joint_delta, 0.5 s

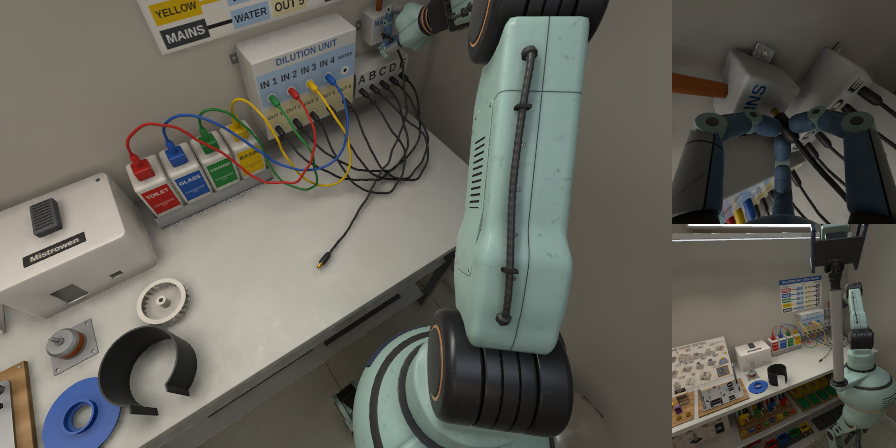R joints 39 42 73 -111 -36 -90, 668 -379 247, 79 3 -61, -61 -2 -79, 13, tips 0 -13 129, 14 6 132, -14 6 132. Torso joints 307. Base. Head -32 58. Camera 28 173 695, 45 -28 -85, -53 -85 0

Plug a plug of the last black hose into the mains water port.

R500502498499500501488t500502499i490495493m511495493 B500500500
